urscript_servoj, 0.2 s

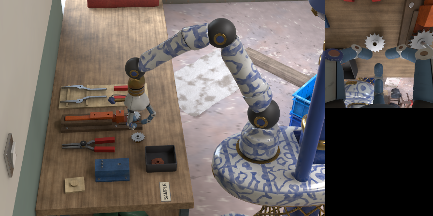R joints 24 25 11 102 -5 54 110, 496 -121 79, -1 0 -100, -51 -86 0, 28, tips 0 -22 132, 19 11 133, -19 10 133. Torso joints 503. Base. Camera 545 1408 1375, -7 -78 -62, -100 8 1
servoj([0.4182, 0.4355, 0.1846, 1.7798, -0.0927, 0.9430, 1.9130])
rq_move(206)
set_thumb([0.000, -0.022, 0.132])
set_index([0.019, 0.011, 0.133])
set_middle([-0.019, 0.010, 0.133])
set_torso([0.503])
set_base([0.000, 0.000, 0.0000])

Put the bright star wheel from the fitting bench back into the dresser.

servoj([0.4027, 0.4286, 0.1873, 1.7951, -0.0878, 0.9359, 1.9298])
rq_move(205)
set_index([0.020, 0.011, 0.133])
set_base([0.000, 0.000, 0.0001])
